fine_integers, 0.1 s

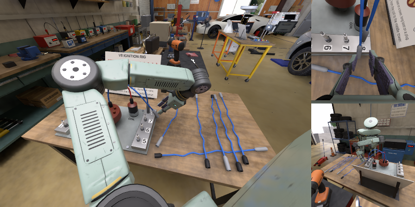R 572 -263 957, 48 31 -82, 72 -67 17, 32. Base. Head -29 41. Camera 230 -40 1352, 66 -36 -66, -48 -88 0
57169,-26315,95710,-26465,-12430,-9120,3208,0,0,0,-4993,7222

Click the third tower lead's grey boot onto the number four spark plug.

57680,-25186,94851,-25097,-11156,-9597,3413,-14,-1,0,-4983,7224
